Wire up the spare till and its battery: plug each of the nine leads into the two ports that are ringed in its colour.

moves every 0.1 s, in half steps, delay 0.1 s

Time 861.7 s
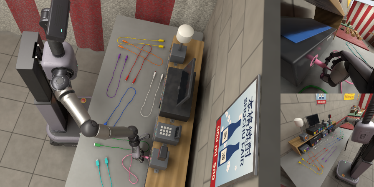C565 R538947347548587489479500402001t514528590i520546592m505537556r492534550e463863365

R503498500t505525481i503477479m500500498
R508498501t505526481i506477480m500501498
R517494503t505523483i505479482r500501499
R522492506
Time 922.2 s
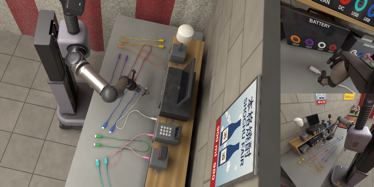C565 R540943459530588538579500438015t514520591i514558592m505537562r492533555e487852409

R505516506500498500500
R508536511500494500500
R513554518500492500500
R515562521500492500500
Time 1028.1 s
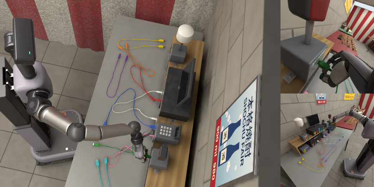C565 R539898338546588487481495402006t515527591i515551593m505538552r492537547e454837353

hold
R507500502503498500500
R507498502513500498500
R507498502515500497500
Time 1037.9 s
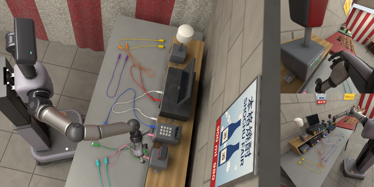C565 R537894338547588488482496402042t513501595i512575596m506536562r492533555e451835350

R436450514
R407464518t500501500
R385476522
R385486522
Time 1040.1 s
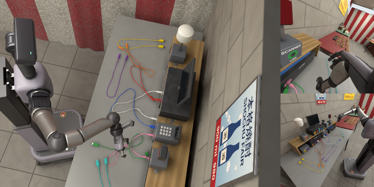C565 R512886344547588488482496402039t513504596i512575596m506537562r492533555e433827338

Re504408586
Re506414597
Re508422606
Re511432613
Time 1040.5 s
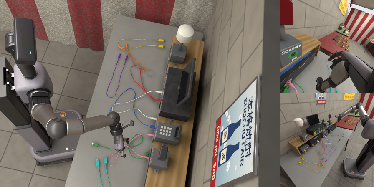C565 R512886344547588488482496402039t513504596i512575596m506537562r492533555e434813350

Re513444619
Re515456623
Re517468626
Re517480626
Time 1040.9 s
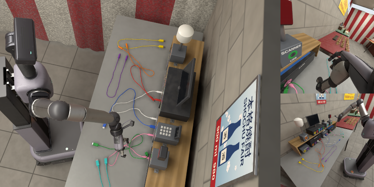C565 R512886344547588488482496402039t513504596i512575596m506537562r492533555e436803368

Re520492622
Re518504616
Re519512607
Re517520599
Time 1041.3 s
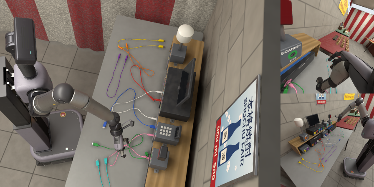C565 R512886344546588488482496402039t513504596i512575596m506537562r492533555e440802391

Re516524590
R498498501499496498500t500503497i500495495e514524577
R489508505499476498500t501512495i501487495e505516561
R478522511500452500500t501512495i501488496e502518560
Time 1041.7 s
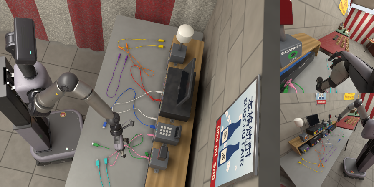C565 R512886344547588488482496402038t513505595i512573595m506537562r492533555e442804401

R463540514500424500500t501510497i501491499
R454550519501404502500t500504498i500497499e526550563
R449556525503388500500t501513496i502489495m500500498r500501498e540550525
R447558529503376500500t500501500i500499500m499500500r500501500e554542468
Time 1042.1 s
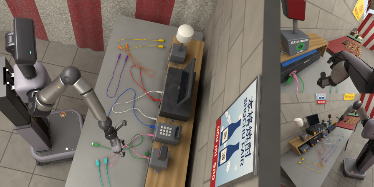C565 R507892346547588507522497402019t514517590i514561591m506537562r492533555e446811413

R446560527502368499500r500500501e563536420
R444564528500364497500m500500501
R444566531502362499500
R445568533502360499500i500501500
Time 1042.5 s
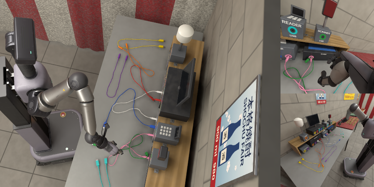C565 R500901351533588533573498432017t514519590i514560591m505536562r492534556e453815404

R443568534503360500500
R443570534503360500500e544582411
R443570534504360502500e540590436
R446572534502360503500e538596460
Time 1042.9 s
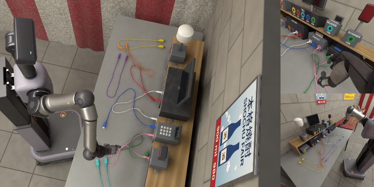C565 R491912356501588547600498500018t514518591i514560591m505536562r492534556e460824387

R450574534501362502500e534598482
R456580532500362503500e530598500
R459586532500364503500e527604517
R459594532500368503500e521600532
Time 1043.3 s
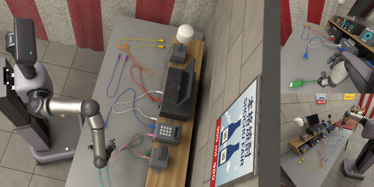C565 R482924361468588535573499568018t514518591i514560591m505536562r492534556e466839382

R458592531500392500500e514586539
R462584525500430500500e508570529
R470562520500464500500
R481536511
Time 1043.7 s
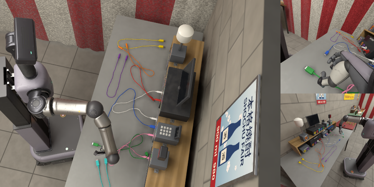C565 R475938365453588510520500598018t514518591i514560591m505536562r492534556e469853387

hold
hold
hold
hold
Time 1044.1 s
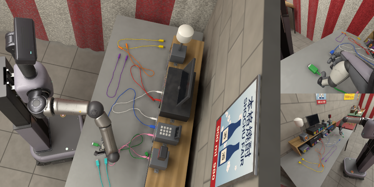C565 R473943366452587507514500599018t514518591i514560591m505536562r492534556e469857388

R486514501502508499500
R474532502502514499500
R462550503504520499500
R460558502504520499500e498534477
R467556502502516499500e498540484
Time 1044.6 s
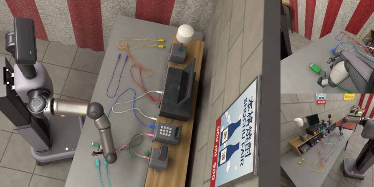C565 R470947366453587510519499598018t514518591i514560591m505536562r492534556e469858386

R477548502e498536487
R488532504e499524491
R495516504500502500500e498512494
R497506502e499506498
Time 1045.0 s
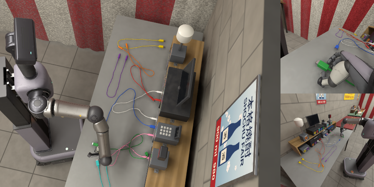C565 R466955367454587514526498597018t514518591i514560591m505536562r492534556e468864384

Rt500504500i500496500
Rt500505500i500495500
hold
Ri501495501
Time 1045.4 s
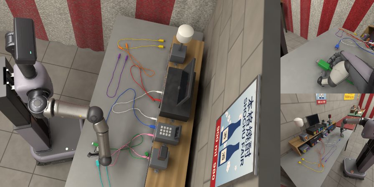C565 R466955367454587514527498596015t515520590i514558591m505536562r492534556e468864384

Ri501495501
Rt500502501
Rt499503501i500495500
Rt499504501i500495500
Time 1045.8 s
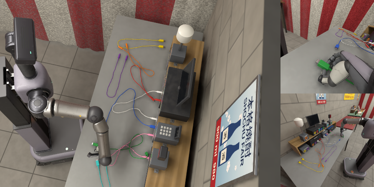C565 R466955367454587514527498596010t515522590i515552592m505536562r492534556e468864384

Ri500497500
Rt499502500i500497499r500500499
Rt500506498i501493497m500500498r500500498
Rt500510496i502490495m500500497r500500497
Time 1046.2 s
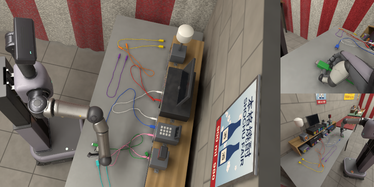C565 R466955367454587514527498596007t515524590i515550592m505536562r492534555e468864384

Rt500510496i502490495
Rt500510496m500500497r500500498
Rm500500497r500500498
Rr500500498
hold
Rm500500497r500500498
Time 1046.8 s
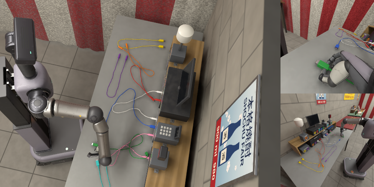C565 R466955367454587515527498596006t516525590i515550592m505537557r492534551e468864384

hold
Rt500513494i502487492r500500498
Rt501521488i504480486m500501499r500501499e498482474
Rt503526483i505476480r500501499e495464449
Rm500501499r500501499e493456429
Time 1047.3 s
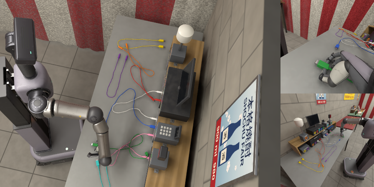C565 R466955367454587514527498596006t515525590i517550592m505537554r492534549e468862381

Rt503526483i505475479r500501499
hold
Rt502526482r500501499
hold
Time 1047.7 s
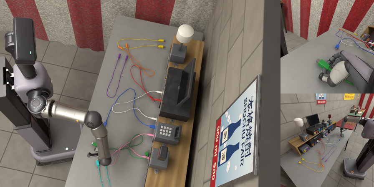C565 R466955367454587515526498596006t517526591i515550592m505538553r492535548e467858375

hold
Re460460388
Re421454317
Re412466314
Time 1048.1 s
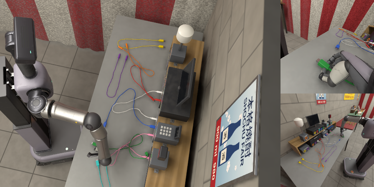C565 R465955367452586515527498596005t517526591i515550592m505538553r492536547e466857372

Re419494361
Re437506410
Re444518427
Re446522436
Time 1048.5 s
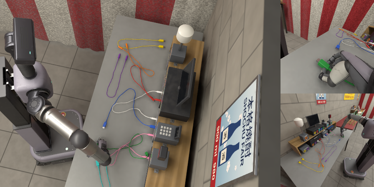C565 R466955367453587515526498596005t517526591i515550592m505538553r492536547e454852347

Re448528442
Re447528447
Re450532452
hold
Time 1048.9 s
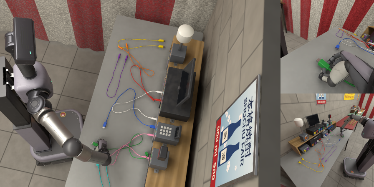C565 R466955367454587515526497596005t517526591i515550592m505538553r492536547e445856338

hold
hold
hold
hold
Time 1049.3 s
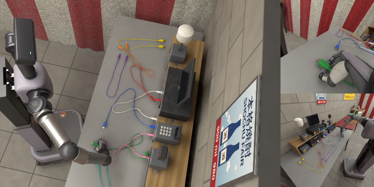C565 R466955367454588515526498596005t517526591i515550592m505538553r492536547e441858335

R500480500
R499458498500504500500
R500440500500518500500t501524483i506476482m500500499
R500436497500538500500t500521487i505479486r499501499
R504450495498566501500t499516490i504483489m500501498r499501498e309590419
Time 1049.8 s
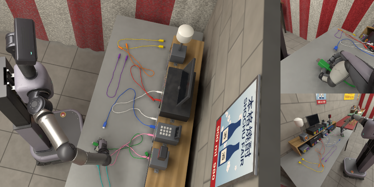C565 R467951367454588516529498596005t517526591i515550592m505538553r492536547e437856332

R505468494500592500500t498512493i503486492e287608428
R509482489497612500500e302580446
R513486473493630500500m500500501r500500501e343510468
R514482465490636500500t499514492i503485490m500499501e371470483
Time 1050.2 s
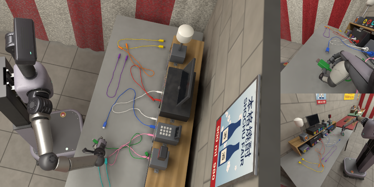C565 R467945368464587534566498575006t515526591i515550592m505539551r491537546e408867321

R513482471493632500500t500513493i503486492e406444490
R510484480496606498500t500514492i503485490
R507488490500576497500t502517490i503482488
R506490495500552497500t502517491i503483489
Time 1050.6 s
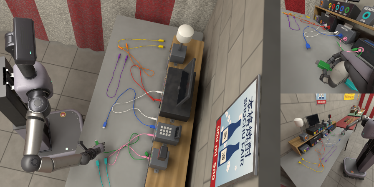C565 R469944364488588545597501525006t513526590i515550593m505538552r491537547e397860321

R506494498502540499500t502513493i502486491
R504494499500536500500
R502496503500534500500
R502498503500538500500
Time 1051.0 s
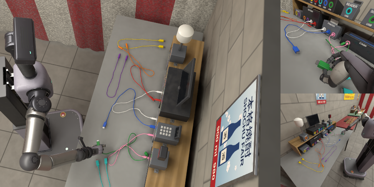C565 R471942363502588547600499497006t514526590i517550593m505538552r491537547e401850321

R505496504500560500500
R507496500500586500500
R506496495498606504500
R506496491498618507500
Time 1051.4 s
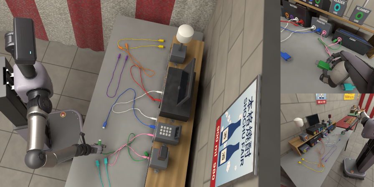C565 R473941364515588546596499471006t514526590i517550593m505538552r491537547e407846322

R507496490498620507500t503514492i501485490
R507496492498622507500t504517491i502483488
R505496496499622506500t504520489i503480486
R504492499501622504500t504522487i504479484
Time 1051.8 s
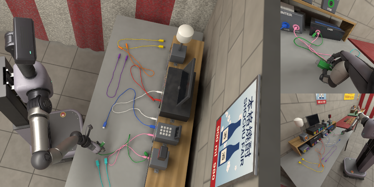C565 R475941362537588529560501420006t514526590i516550592m505538552r491537547e412854322

R515480497501620504500t504524484i506478482e570600531
R530462490500612503500t504527481i506477480e569582537
R553432481500586503500i506477481e553546528
R575402470498556501500i506477482e533512515
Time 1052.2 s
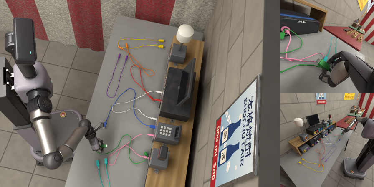C565 R478938360545589502500502400005t516526591i515549591m505538552r491537547e423868325

R589382462t503525483i505478483
R595372458500512500500t502521486i504481487
R599368455t503523484i505479485
R600370454t502521487i504481488
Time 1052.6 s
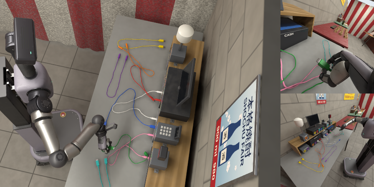C565 R492920353544589491476502403005t516526591i516549591m505538552r491537547e428868328

R605380453t503523485i505479485e532482514
R609396455t503525482i506477483e544488523
R609426460t503526481i506477481
R608456465
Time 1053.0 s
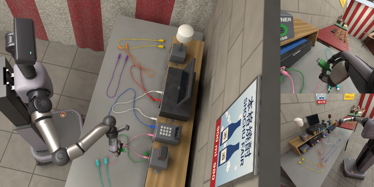C565 R506904346544590491476502403005t516526591i515549591m505538552r491537547e432866329

R598480471
R582494477i506477482
R555500484
hold
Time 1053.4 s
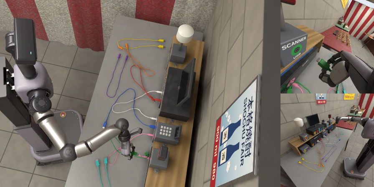C565 R522899340543590491476502403005t517526591i515549591m505538552r491537547e441867335

R512500499t502525482i506478483
Rt501521486i504481487r500500499
Rt500517490i503485491m500501499
Rt500513493i503488494
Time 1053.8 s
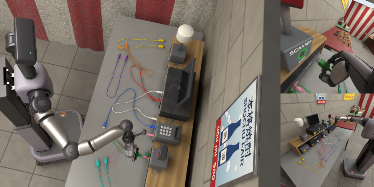C565 R526899339544589491476502403005t516526591i515549591m505538552r491537547e443868337

Rt500513492
Rm500500501
hold
R501498502500498503500
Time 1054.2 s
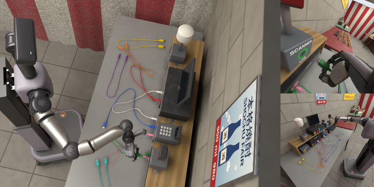C565 R526899339544589491476502403006t516526591i515549592m505539552r491537546e443868337

R518498497501494512500
R537498493501490522500
R551498492503486528500
R554498493502486530500
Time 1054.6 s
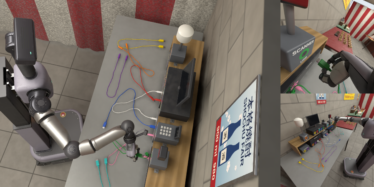C565 R528899339540591492478501402006t516526590i515549592m505539552r491537546e445868339

R539496496502490523500
Rt501517490i504484490m500499500r500500501
Rt500514492i503487492
hold
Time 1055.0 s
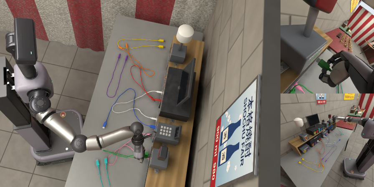C565 R535899338527596496484500401006t516526590i515549592m505538552r491537546e453866346

hold
hold
hold
hold
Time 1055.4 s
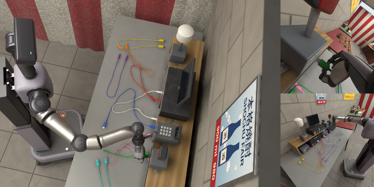C565 R535899337527596496484500401005t515526590i515549592m505538552r491537547e453866347

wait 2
R506496501500500497500
R513496501502502493500
R518494501
R517494503501502494500
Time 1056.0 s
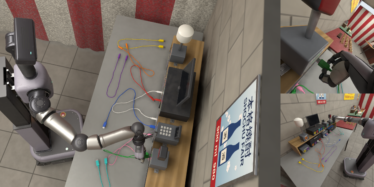C565 R537899337529596496483501401005t515526590i515549592m505538552r491537547e454866348

R511496502
Rt501515492i503485492
Rt503518490i504482489
Rt504520488i505480487
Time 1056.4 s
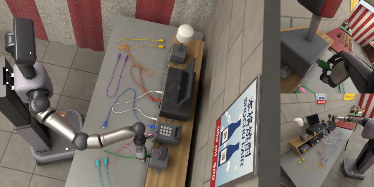C565 R537899337530595496483502402005t513526590i515550592m505538552r491537547e454866349

Rt504523486i505478484
Rt505525483i506476481
Rt505527481i506475479
R508498504t506527480
